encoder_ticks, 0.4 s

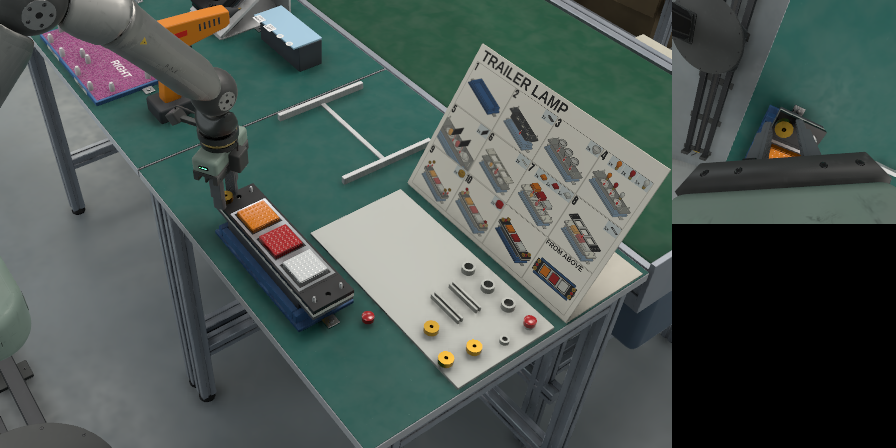R joints 15 33 15 111 -13 38 -113, 519 -32 79, 0 -1 -100, 86 51 0, 33. Torso joints 515. Base. Camera 39 -1030 1089, 42 58 -70, 81 -58 1
2223,2421,2215,3311,1894,2477,760,33,515,0,0,2048

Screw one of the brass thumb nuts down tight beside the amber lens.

2231,2424,2223,3308,1893,2484,736,19,515,0,0,2048
